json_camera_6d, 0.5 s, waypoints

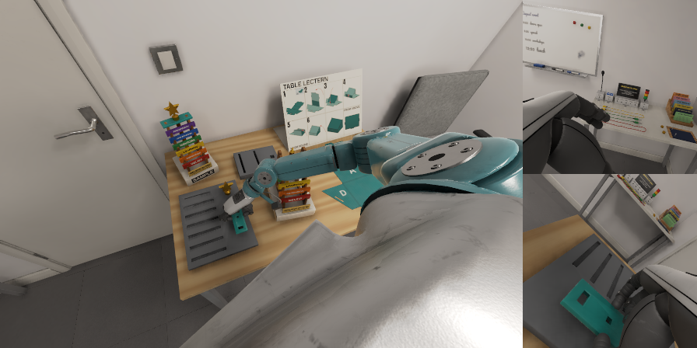R -83 152 702, -3 61 79, -95 24 -22, 21, tips 17 21 106, 17 72 108, 6 44 65. L -593 194 17, -61 5 79, 63 -57 52, 96, tips 15 12 123, 21 -106 124, 4 -106 125. Base. Head -42 51. Camera 1480, 0 -63 -77
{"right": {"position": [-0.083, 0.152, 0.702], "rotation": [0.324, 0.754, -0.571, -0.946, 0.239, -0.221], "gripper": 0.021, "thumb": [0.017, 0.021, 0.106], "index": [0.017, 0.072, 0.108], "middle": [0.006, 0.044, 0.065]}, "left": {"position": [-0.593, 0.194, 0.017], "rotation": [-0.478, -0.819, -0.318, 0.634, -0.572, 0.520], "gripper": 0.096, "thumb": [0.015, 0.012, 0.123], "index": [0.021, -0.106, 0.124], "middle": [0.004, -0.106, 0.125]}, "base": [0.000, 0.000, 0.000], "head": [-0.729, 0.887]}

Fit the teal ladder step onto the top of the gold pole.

{"right": {"position": [-0.072, 0.090, 0.680], "rotation": [-0.004, 0.861, -0.509, -0.989, -0.078, -0.125], "gripper": 0.007, "thumb": [0.017, 0.024, 0.105], "index": [0.018, 0.067, 0.106], "middle": [0.006, 0.045, 0.063]}, "left": {"position": [-0.593, 0.194, 0.017], "rotation": [-0.479, -0.819, -0.315, 0.634, -0.572, 0.521], "gripper": 0.096, "thumb": [0.015, 0.012, 0.123], "index": [0.021, -0.106, 0.124], "middle": [0.004, -0.106, 0.125]}, "base": [0.000, 0.000, 0.000], "head": [-0.729, 0.887]}
